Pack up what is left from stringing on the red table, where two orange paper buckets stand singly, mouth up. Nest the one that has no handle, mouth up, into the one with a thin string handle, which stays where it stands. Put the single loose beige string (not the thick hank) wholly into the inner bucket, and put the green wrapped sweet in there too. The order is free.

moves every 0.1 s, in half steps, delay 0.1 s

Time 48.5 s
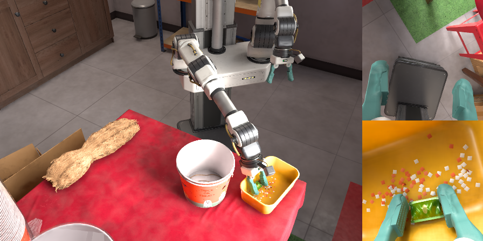C541 R553713408528591470427500431034e509653496 L584673502500596472402495480072e585596591

hold
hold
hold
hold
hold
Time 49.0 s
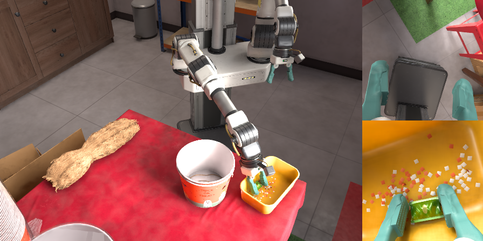C541 R553713408528591470427500431034e509653496 L584673502500596472402495480072e585596591

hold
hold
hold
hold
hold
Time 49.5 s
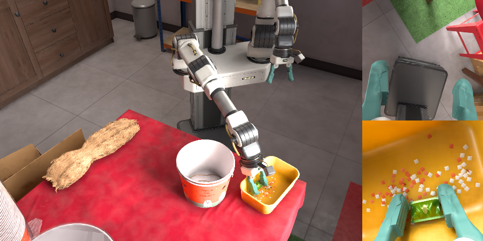C541 R553713408528591470427500431034e509653496 L584673502500596472402495480072e585596591

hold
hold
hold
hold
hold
